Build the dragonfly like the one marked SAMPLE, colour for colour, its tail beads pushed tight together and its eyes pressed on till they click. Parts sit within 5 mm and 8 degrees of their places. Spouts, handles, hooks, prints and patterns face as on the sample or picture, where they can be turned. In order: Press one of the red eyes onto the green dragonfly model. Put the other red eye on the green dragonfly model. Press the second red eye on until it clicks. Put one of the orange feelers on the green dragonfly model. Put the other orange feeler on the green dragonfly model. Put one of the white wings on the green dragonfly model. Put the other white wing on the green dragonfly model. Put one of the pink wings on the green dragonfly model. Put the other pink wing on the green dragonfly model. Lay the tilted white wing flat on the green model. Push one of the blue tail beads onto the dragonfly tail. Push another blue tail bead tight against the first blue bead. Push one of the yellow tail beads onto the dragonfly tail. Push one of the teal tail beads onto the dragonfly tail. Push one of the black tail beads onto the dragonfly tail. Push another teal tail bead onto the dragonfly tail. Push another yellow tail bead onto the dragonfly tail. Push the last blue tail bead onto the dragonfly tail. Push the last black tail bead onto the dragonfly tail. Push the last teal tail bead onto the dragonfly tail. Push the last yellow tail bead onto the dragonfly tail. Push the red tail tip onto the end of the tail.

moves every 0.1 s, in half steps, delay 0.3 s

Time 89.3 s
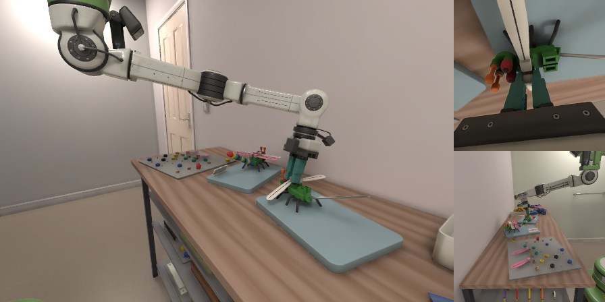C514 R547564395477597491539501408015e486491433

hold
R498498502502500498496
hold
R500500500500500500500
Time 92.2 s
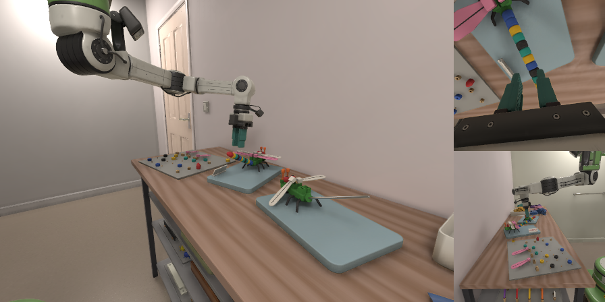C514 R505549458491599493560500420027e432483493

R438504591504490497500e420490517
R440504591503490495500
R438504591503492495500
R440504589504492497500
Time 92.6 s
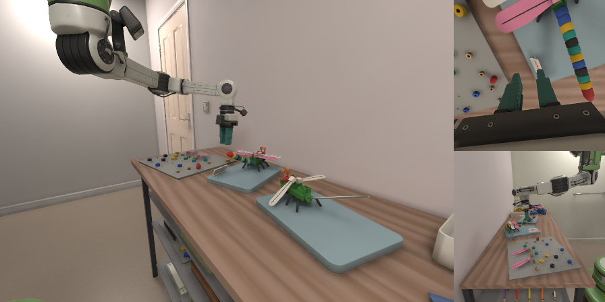C514 R492551478494600495565500424027e414481498

R440506589504490497500e436494501
R440506589503490495500e437494499
R438506591503490495500e441498496
R438508591506490497500e449500495
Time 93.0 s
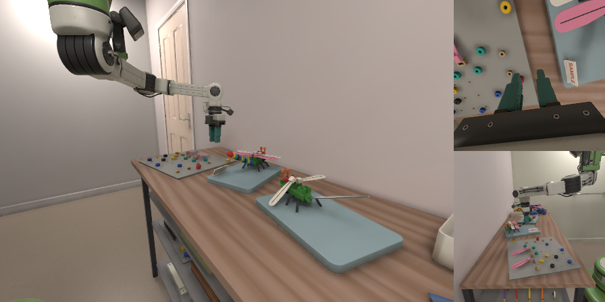C514 R479552497497600497571500429027e398481499

R440514589506490497500e457504494
R441524585506488497500
R450542574505488495500
R462556558505490495500
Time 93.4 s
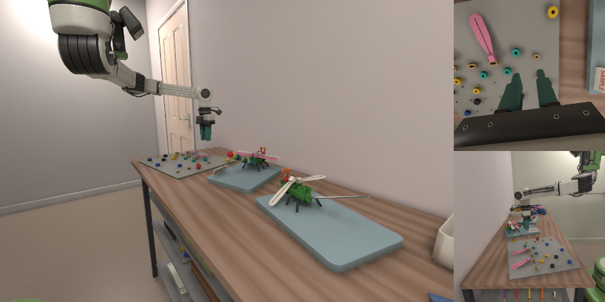C514 R466553517500600500576500435027e386482498

R479554535504492497500
R492542513502494500500
R498524502502498500500
hold
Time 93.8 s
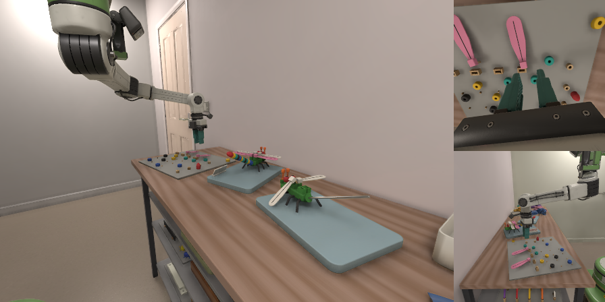C514 R457563532503600503581499441027e382488496

hold
hold
R500514498
R497528496500498502500
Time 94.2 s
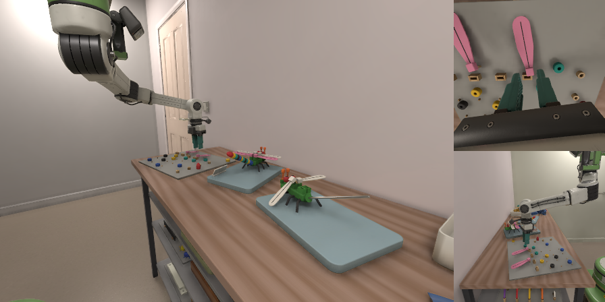C514 R456568533503600504582500442027e382490496

R497538496e506514497
R499538496e506514497
R500532498e506514497
R500524500
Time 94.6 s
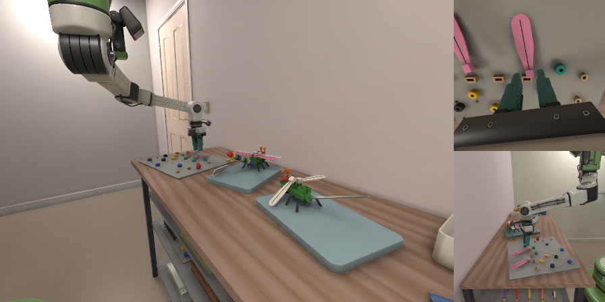C514 R456573533502600504582500443027e383492496

R500514500
R500506500
hold
R498500500500500500496
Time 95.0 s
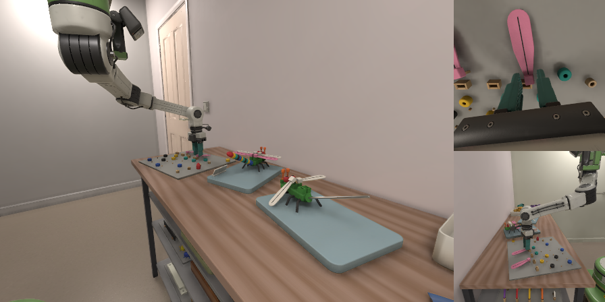C514 R456578532502600504582500443027e384495495

hold
hold
hold
R500498500502500500496
hold
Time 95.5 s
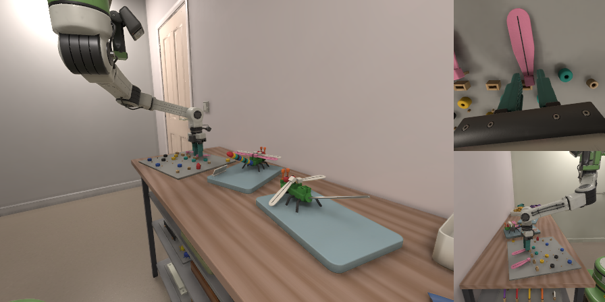C514 R456579532502600504582500443023e384495495

R500498500500500500496
hold
R500500500500500500496
hold
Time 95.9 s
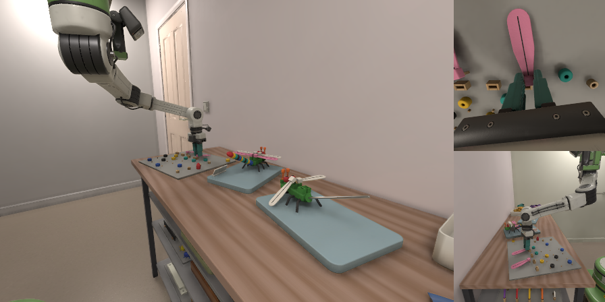C514 R456579532502600505582501443016e384495495

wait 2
R500500498500500500506
R500496498
R500480498
R502458498
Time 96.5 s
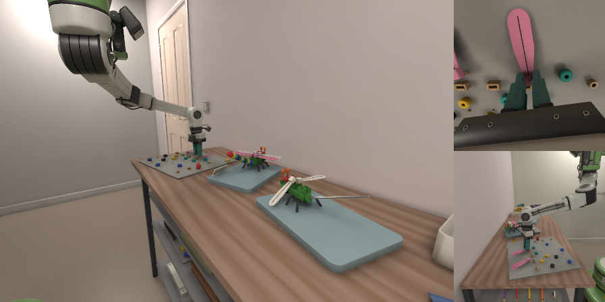C514 R456579532503600505582501443015e383495495

R512436484
R525424464
R542430442500504500500e510460511
R554448426500508498500e518468510
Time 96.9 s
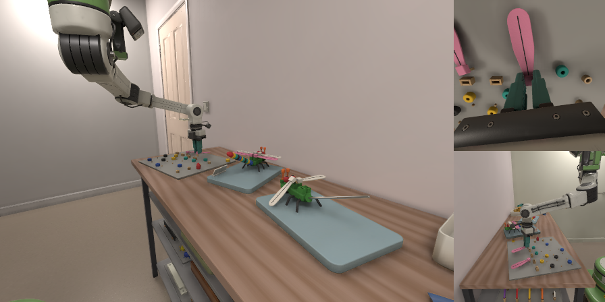C514 R457571531503600505582501443015e382491496

R561464417502512498500e527480508
R563474413502512498500e535490507
R564478410502510498500e547492508
R564480412502510498500e553492507
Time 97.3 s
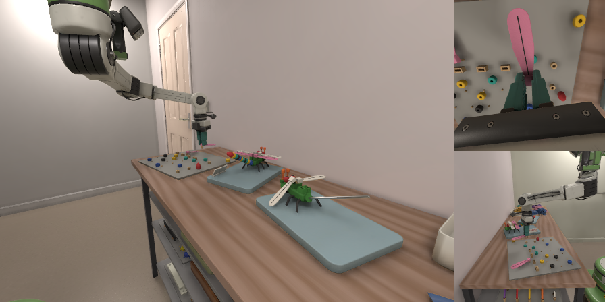C514 R467559516504600506579500439015e385484498

R564480412502510500500e559490506
R564480410502508500500
R564480410502508498500
R564480412500510498500
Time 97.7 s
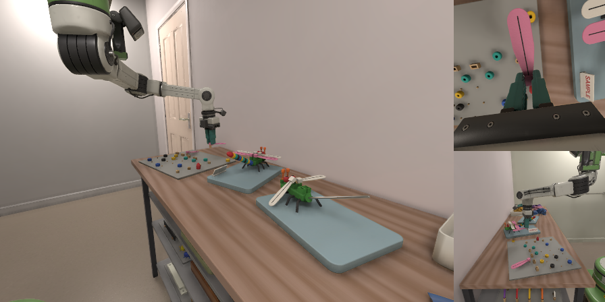C514 R481554497505600507574501433015e396482499

R564482412500510498500e578494493
R564480410502510498500e583492488
R562480411502510498500e587490484
R563480413502508498500
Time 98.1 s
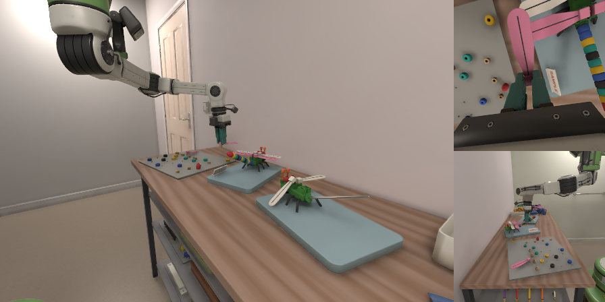C514 R496550475507599508569501427015e412482498

R564480412502508498500
R564480410501510496500
R564480410502510498500e588488464
R564480412502508498500e589484457
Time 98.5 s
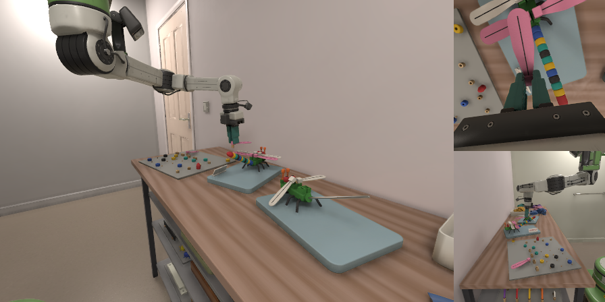C514 R508546458509599508564501423015e431480494

R564480412502508498500
R564480410499510496500
R564480410501510496500
R564480412502510498500e580486434
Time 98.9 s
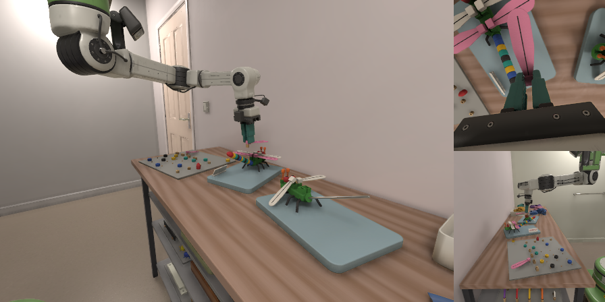C514 R524541437511599509558501419015e450478484

R564482412502510498500e577484429
R564484410501510496500e570488426
R564492410501510496500
R564498410501510496500
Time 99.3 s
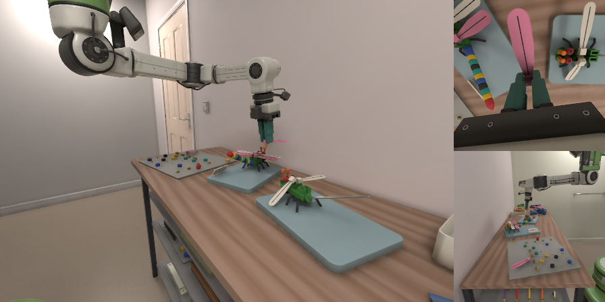C514 R536538420513599509553501415015e467475470

R563514413501512496500
R559530417501512496500
R547552435501512496500e536520426
R534568453501512496500
